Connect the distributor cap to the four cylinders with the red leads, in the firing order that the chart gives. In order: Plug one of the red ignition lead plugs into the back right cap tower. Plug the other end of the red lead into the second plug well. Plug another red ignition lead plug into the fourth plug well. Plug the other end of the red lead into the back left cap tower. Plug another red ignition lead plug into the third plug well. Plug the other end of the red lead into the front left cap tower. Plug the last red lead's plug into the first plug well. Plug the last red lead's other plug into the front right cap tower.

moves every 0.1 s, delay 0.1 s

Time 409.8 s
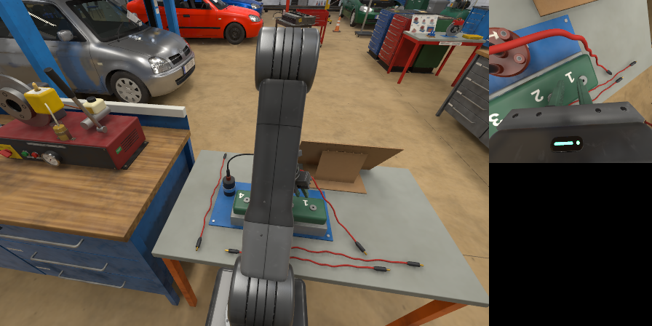C541 R560661385546589503581459458025e519527348

R542499481483488505500
R542501481482487506500
R542504482481487506500
R542509483480486508500
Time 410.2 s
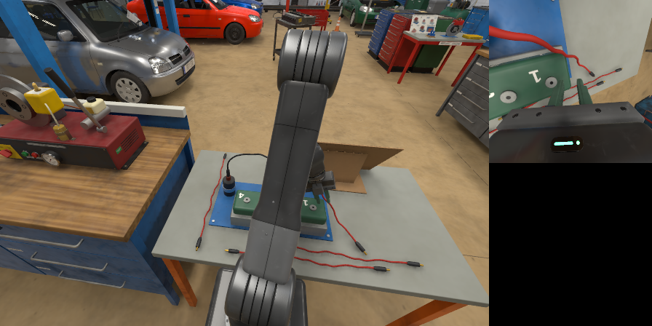C541 R580661376538591486591460487025e532529348

R542515485478485510500
R541521485478484512500
R539525484478485514500
R533527483481487514500
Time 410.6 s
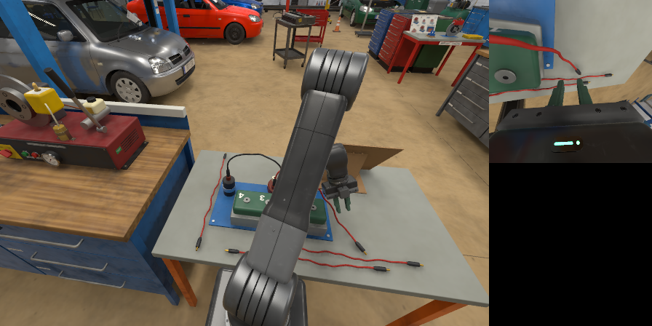C541 R596667370530590468595473515025e543538353

R526527484485489512500
R517523485490492508500
R511518488494496505500
R505512492497498502500
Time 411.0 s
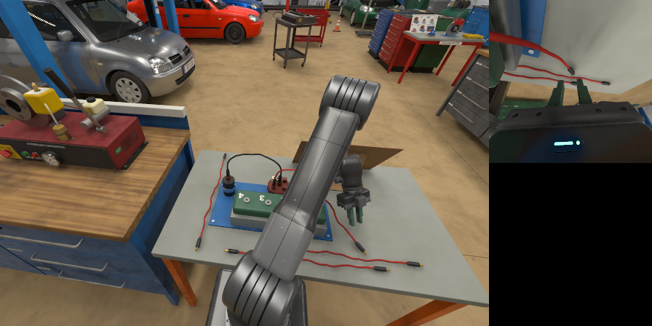C541 R607679363520585452594497533025e557552359

R502507495
R500502497
hold
hold
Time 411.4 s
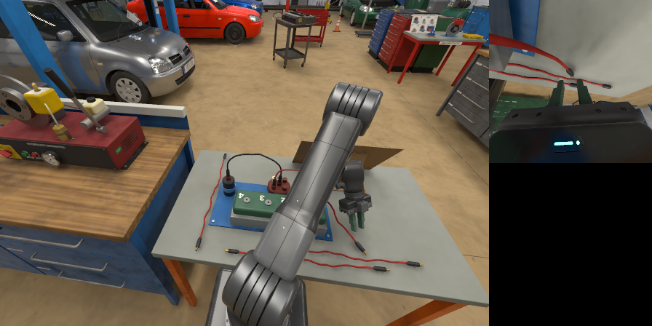C541 R609683361519584450594500535025e560555361

hold
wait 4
R501503492500497501500
R503508485500495501500
R505513480500493500500
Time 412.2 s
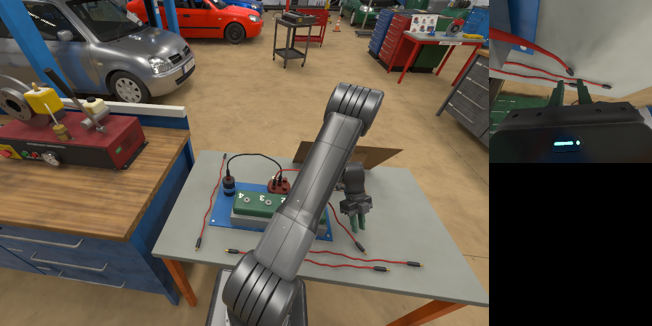C541 R610684358520585451592500539025e561556360

R506516479501490500500
R506519482501489500500
R505521486500489500500
R503521492500492500500
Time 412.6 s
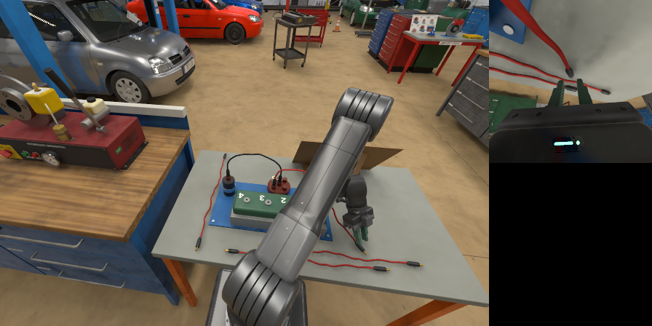C541 R613693351527585454585501552025e566559359

R501518496500494500500
R499512498
R499507499
R499503500
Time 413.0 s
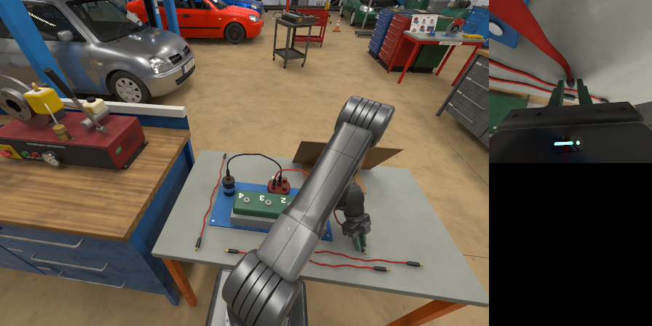C541 R613698350530585456582501557025e569563360

hold
hold
R499499499500500499475
hold
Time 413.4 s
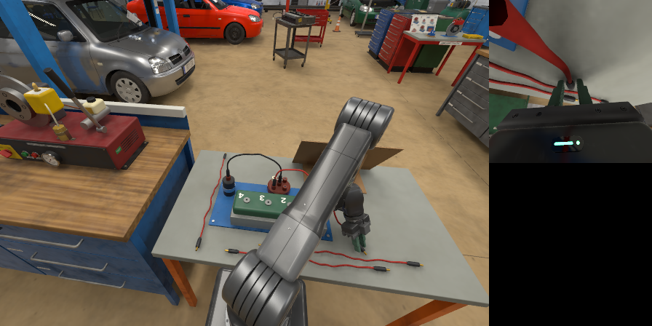C541 R613699350530585456582500557025e569564360

hold
hold
hold
hold
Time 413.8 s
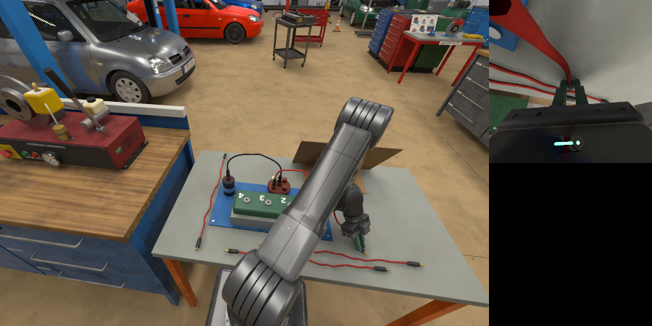C541 R613699350530584456582500557015e569564360

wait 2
R499492500501500500500
R498484501501499501500
R492475503503498504500
R485470507505497508500
R476468512508494513500
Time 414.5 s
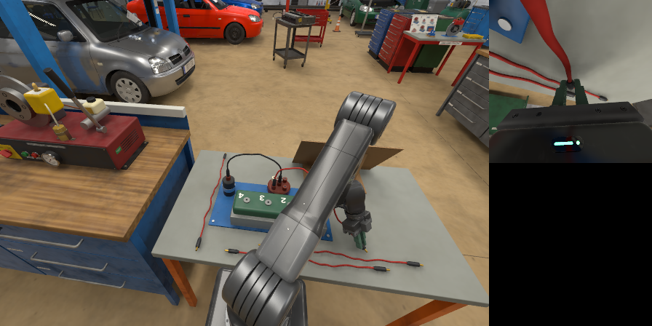C541 R612693351529586458582501558015e566558358

R468469517511492516500
R465467518512492517500
R466463517511493517500
R465460516511494518500
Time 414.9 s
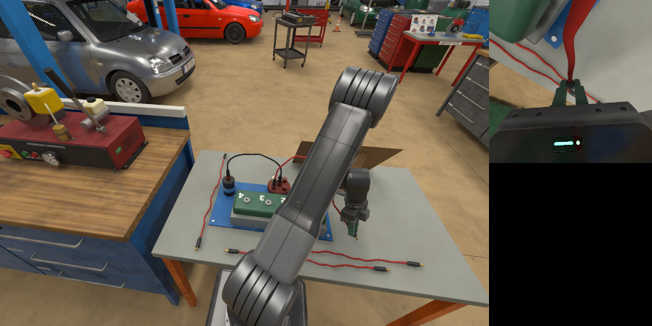C541 R600680357513596474574508567015e556542350

R463459516511495519500
R459463517513494520500
R455469519515492519500
R450479519516491519500
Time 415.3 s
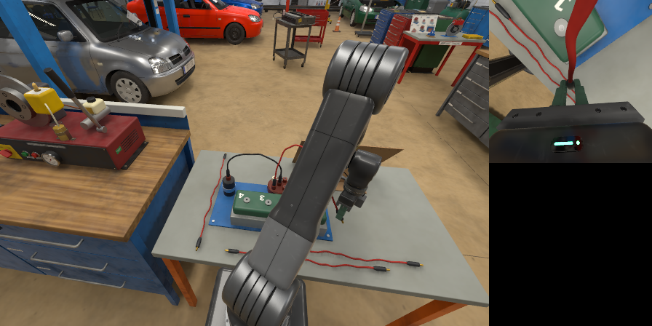C541 R585663365489599491565514575015e547530339

R446487519517491519500
R446489519517492520500
R448489519517492520500
R455491519516492518500
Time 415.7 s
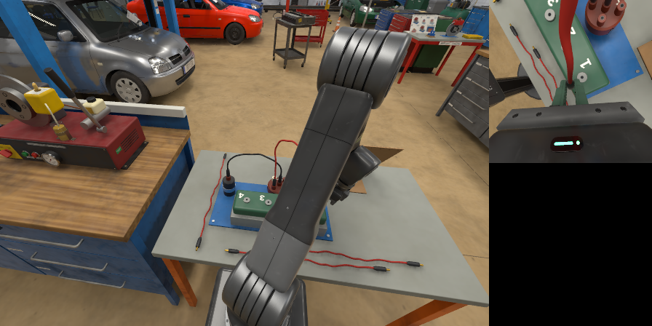C541 R561656374459590514549509587015e543525335

R463496517515493515500
R474504513511496510500
R483510508506498506500
R491510503503499503500
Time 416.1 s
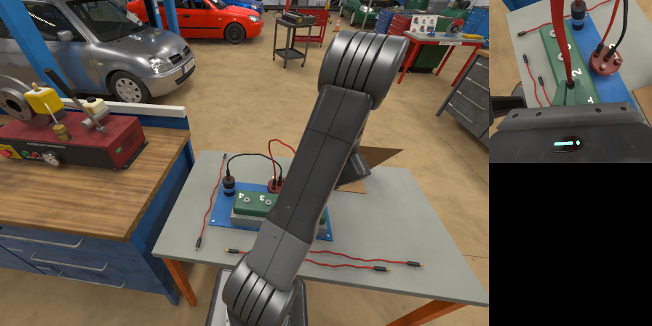C541 R547655381443578525541501591015e545527337

R496507501
hold
hold
hold
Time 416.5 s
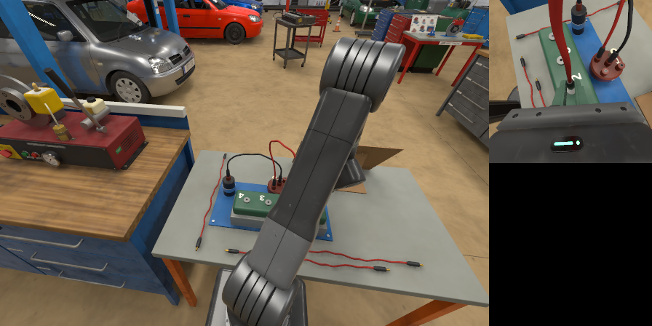C541 R545658382441576526540500592015e546530340

hold
hold
hold
R499500499
R499505498
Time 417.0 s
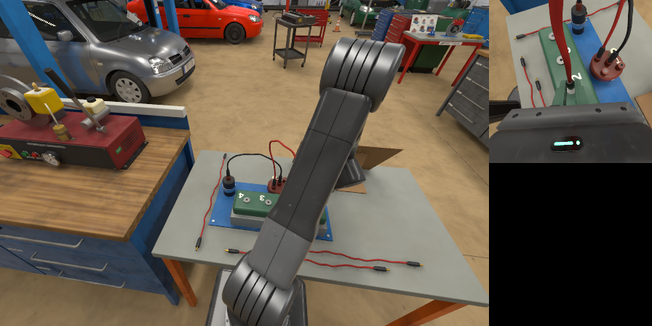C541 R545658382441576526540500592015e546530340

R499510498
R499510499
R499507499
R499505499
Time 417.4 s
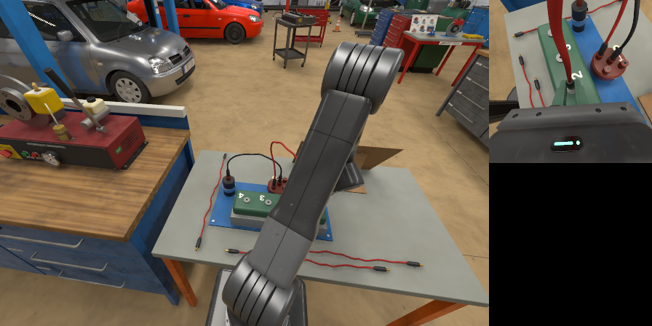C541 R545662382441576526540500592015e548532342

R499505499
R499505499
R499504499
R499503499
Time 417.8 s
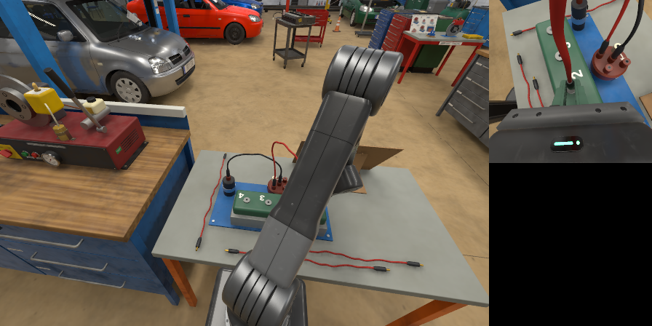C541 R545664382440576526540500592015e550533344

hold
hold
R499505499
R499509499
R499510499
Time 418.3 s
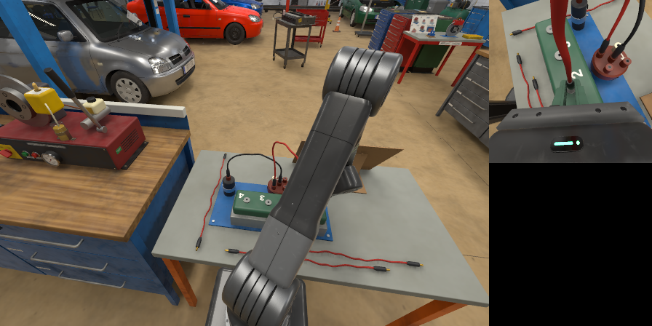C541 R545666382440576526540500592015e551535345

R499510499
R499509499
R499507499
hold
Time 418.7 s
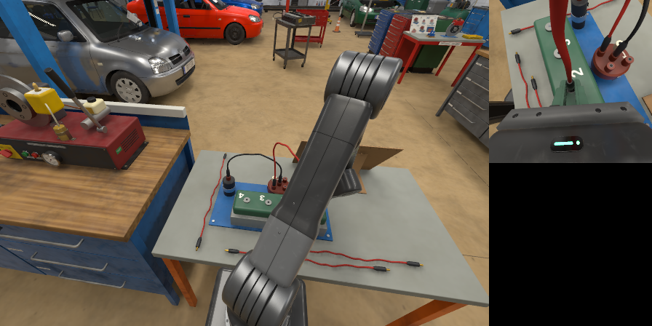C541 R545667382440575527540499592015e552536346

hold
R499503499
R499499499
R499498499
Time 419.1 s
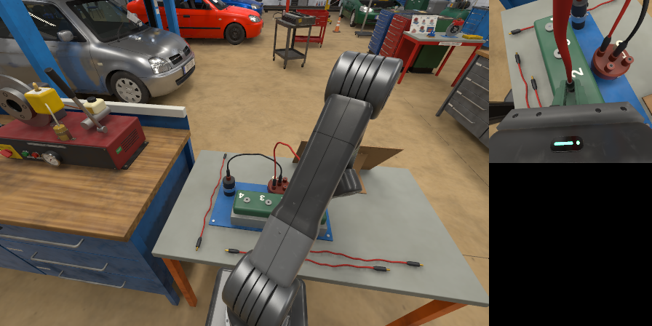C541 R545667382440575527540500592015e551536345

hold
hold
R499498499500500500510
hold
hold
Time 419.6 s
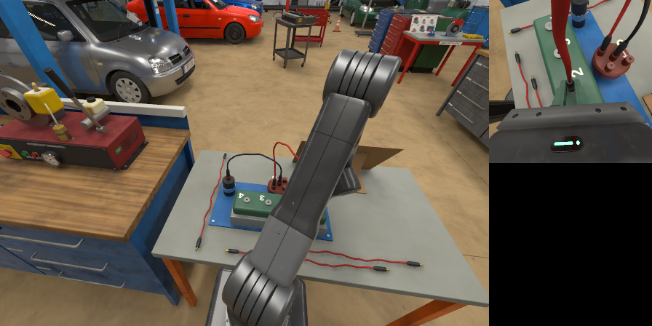C541 R545667382441576526540500592015e551535345

hold
hold
R499500499
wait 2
R504494497
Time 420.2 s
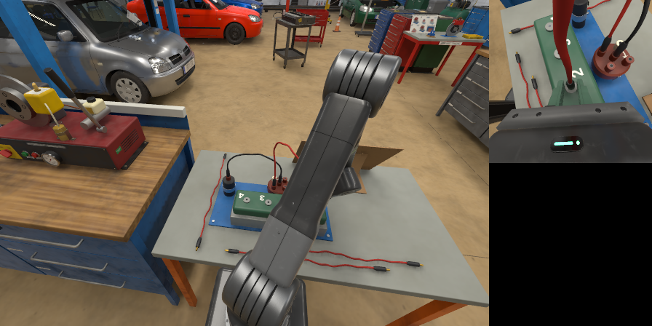C541 R545667382441576526540500592025e551535345

R509487494
R515478488499501499500
R515474481495503498500
R501483468487507496500
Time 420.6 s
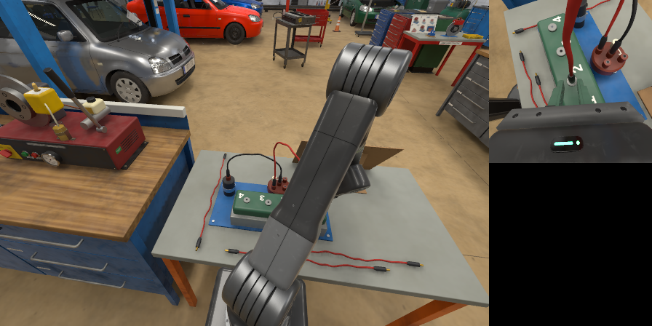C541 R550660378442577526541501591025e550532340

R483495457480512494500
R469504457476514493500
R461508463476514492500
R455510475477514492500
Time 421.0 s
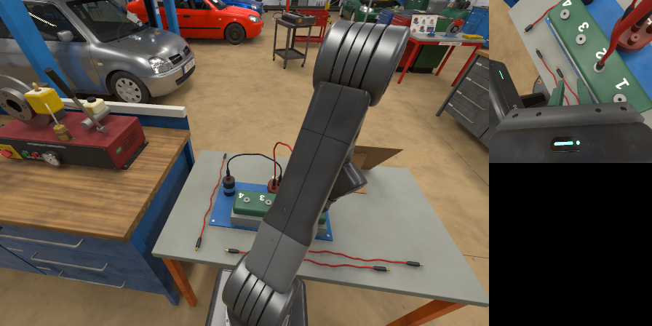C541 R540659360453588508560525576025e537522333

R452509485479513493500
R450509493481512494500
R449508499481510495500
R449508503482508494500
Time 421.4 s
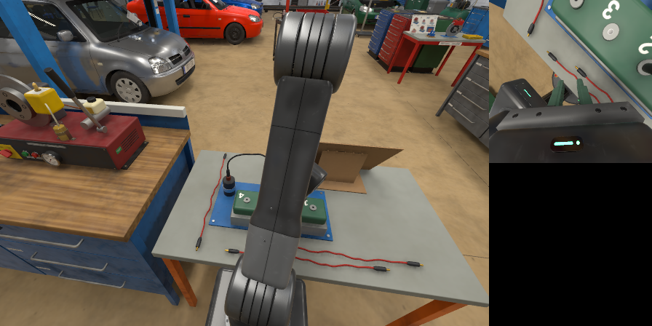C541 R522663356461592492573536557025e525521336

R449508504482507493500
R449508505483506492500
R449508507483506490500
R449509508482507488500
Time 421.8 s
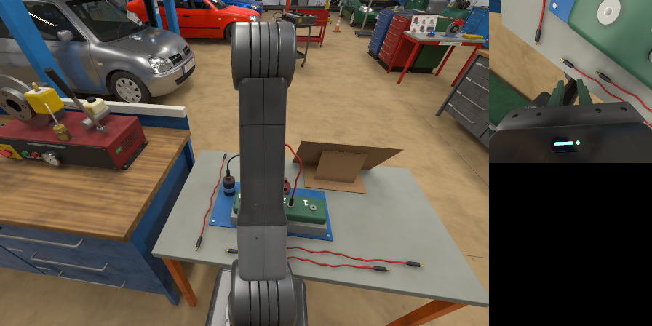C541 R497667359472590468584539537025e502526348

R449511510481508487500
R451513513481510486500
R452515514481511485500
R454517515481513485500
